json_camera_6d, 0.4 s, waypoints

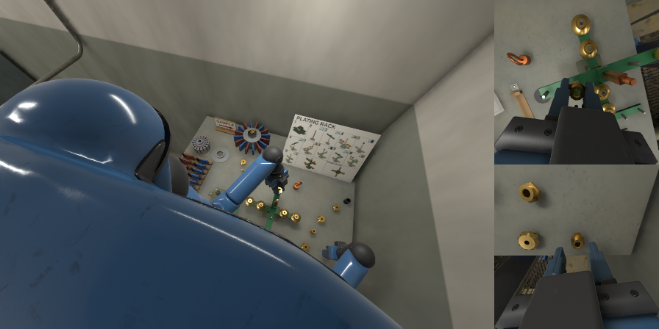R 366 398 740, -1 47 88, 99 14 -7, 39. L 146 119 769, 23 67 70, -75 58 -31, 25. Base. Camera 1752, 0 -48 -88
{"right": {"position": [0.366, 0.398, 0.740], "rotation": [0.158, -0.870, 0.467, 0.987, 0.143, -0.068], "gripper": 0.039}, "left": {"position": [0.146, 0.119, 0.769], "rotation": [0.617, 0.454, -0.643, -0.752, 0.582, -0.311], "gripper": 0.025}, "base": [0.000, 0.000, 0.000]}

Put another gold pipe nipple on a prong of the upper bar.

{"right": {"position": [0.367, 0.402, 0.748], "rotation": [0.162, -0.868, 0.469, 0.987, 0.142, -0.078], "gripper": 0.039}, "left": {"position": [0.145, 0.118, 0.768], "rotation": [0.617, 0.454, -0.643, -0.752, 0.582, -0.310], "gripper": 0.014}, "base": [0.000, 0.000, 0.000]}
